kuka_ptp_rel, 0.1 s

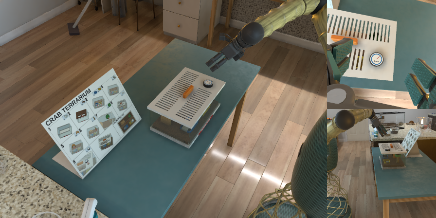R joints 128 50 78 127 85 86 85, 653 -167 319, 56 -9 -82, -17 -99 0, 100. Torso joints 489. Base. Camera 303 890 1102, 36 -61 -71, -86 -51 0

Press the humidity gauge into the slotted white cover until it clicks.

END
